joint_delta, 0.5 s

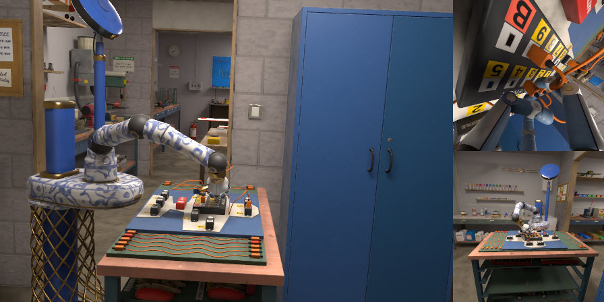R joints 31 68 44 63 0 77 -114, 594 56 81, -23 66 -71, -25 67 70, 33, tips 0 28 103, 20 11 146, -20 11 147. Torso joints 573. Base. Camera 1235 -1592 555, -34 93 -15, 93 35 4

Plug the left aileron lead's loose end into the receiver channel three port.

R502480506510507506511501t500500500i500500500m500500500 B500500500
